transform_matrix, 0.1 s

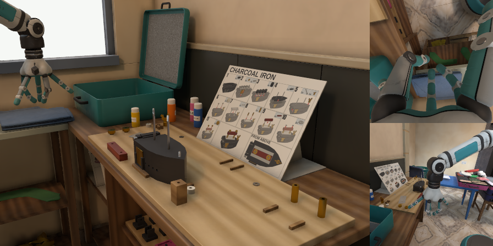R 459 584 152, 0 0 -100, -78 62 0, 23, tips 0 -20 146, 113 -37 129, 12 16 146, -11 16 147, -113 -37 129. Base. Camera 860 -707 428, 10 95 -29, 99 -11 -1
matrix: -0.623 -0.782 0.001 0.459 -0.782 0.623 -0.001 0.584 0.000 -0.002 -1.000 0.152; gripper: 0.023; thumb: 0.000 -0.020 0.146; index: 0.113 -0.037 0.129; middle: 0.012 0.016 0.146; ring: -0.011 0.016 0.147; little: -0.113 -0.037 0.129
base: 0.000 0.000 0.000

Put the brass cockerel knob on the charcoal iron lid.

matrix: -0.623 -0.782 0.000 0.459 -0.782 0.623 0.000 0.584 0.000 0.000 -1.000 0.152; gripper: 0.024; thumb: 0.000 -0.019 0.147; middle: 0.012 0.016 0.147; little: -0.114 -0.038 0.128
base: 0.029 0.002 0.000
